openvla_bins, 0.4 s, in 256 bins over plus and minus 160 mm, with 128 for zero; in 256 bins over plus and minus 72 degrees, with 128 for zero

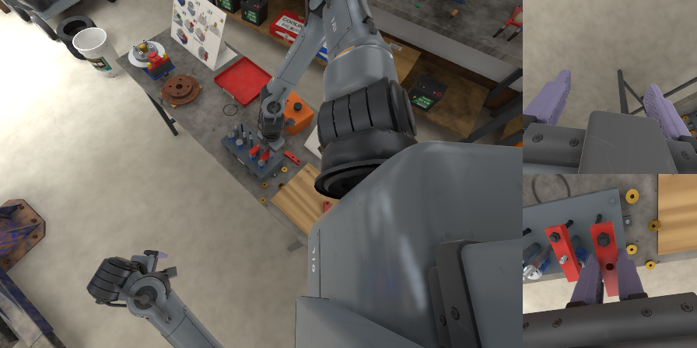R 35 -94 931, 0 38 93, 71 65 -27, 21. L -301 291 658, 0 38 93, 9 -92 37, 94. Base. Head -85 68. Camera 1021, 0 -38 -93

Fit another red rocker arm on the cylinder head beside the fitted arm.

121 123 134 128 128 128 0 128 128 128 128 128 128 255 128 128 128 128 128
